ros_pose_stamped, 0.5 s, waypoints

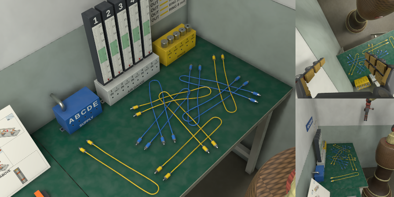R 432 -315 545, 0 0 -100, 0 100 0, 132. Base. Camera -196 491 1186, 65 -19 -74, -35 -93 -6
pose: {position: {x: 0.4316, y: -0.3148, z: 0.5450}, orientation: {x: 0.000, y: -1.000, z: 0.000, w: 0.001}}
gripper: {position: 0.1320}
base: {forward: 0.0000, left: 0.0000, turn_left: 0.000}

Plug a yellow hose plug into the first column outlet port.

pose: {position: {x: 0.4369, y: -0.2834, z: 0.5414}, orientation: {x: 0.033, y: -0.999, z: -0.001, w: -0.043}}
